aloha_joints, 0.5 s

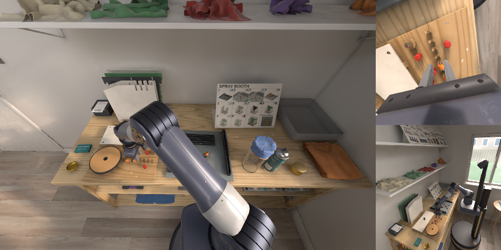R joints -50 62 64 0 55 -36, 418 431 69, -1 -1 -100, -100 7 1, 27. Torso joints 583. Base. Head 0 49. Camera 19 156 785, 66 0 -75, 0 -100 0
[-0.876, 1.084, 1.113, 0.003, 0.960, -0.627, 0.25, 0.583, 0.000, 0.000, 0.000, 0.001, 0.850]

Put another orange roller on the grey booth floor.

[-0.903, 1.114, 1.052, 0.001, 0.979, -0.651, 0.25, 0.583, 0.000, 0.000, 0.000, 0.002, 0.850]
